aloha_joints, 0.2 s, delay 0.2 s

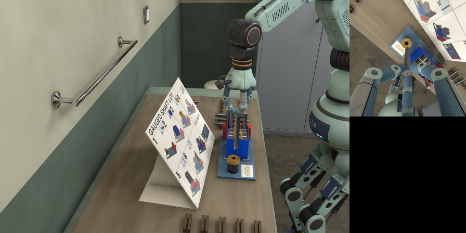R joints -22 27 79 -3 66 118, 514 208 255, 1 0 -100, -8 -100 0, 10, tips 0 -13 146, 11 6 146, -12 6 146. Torso joints 280. Base. Camera 873 1106 750, -15 -87 -47, -98 18 -3
[-0.390, 0.480, 1.385, -0.060, 1.147, 2.057, 0.07, 0.000, -0.013, 0.146, 0.011, 0.006, 0.146, -0.012, 0.006, 0.146, 0.280, 0.000, 0.000, 0.000]

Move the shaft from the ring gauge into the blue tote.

[-0.291, 0.260, 1.642, -0.050, 1.113, 1.957, 0.08, 0.000, 0.007, 0.135, -0.016, -0.009, 0.127, 0.014, -0.009, 0.127, 0.280, 0.000, 0.000, 0.000]
